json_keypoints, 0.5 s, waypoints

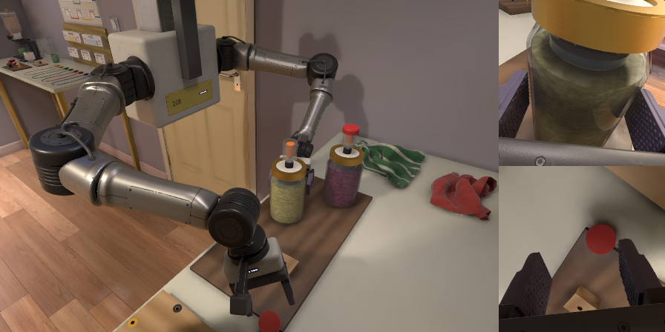R 674 -395 108, 35 3 -93, -71 -64 -29, 66. L 517 -58 94, 35 -93 -9, -94 -35 0, 94. Base. Camera 856 -674 595, -52 67 -53, 80 60 -2
{"right": {"points": [631.0, -398.4, 220.3, 704.3, -367.2, 120.7, 642.8, -422.3, 95.6]}, "left": {"points": [474.8, 53.4, 105.3, 463.9, -78.5, 94.0, 570.5, -38.1, 94.3]}, "base": [0.0, 0.0, 0.000]}

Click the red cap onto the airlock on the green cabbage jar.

{"right": {"points": [635.5, -420.7, 176.2, 709.8, -392.0, 76.5, 644.9, -442.7, 50.9]}, "left": {"points": [474.9, 53.2, 105.3, 463.9, -78.7, 93.9, 570.5, -38.4, 94.3]}, "base": [-0.1, 0.0, 0.000]}
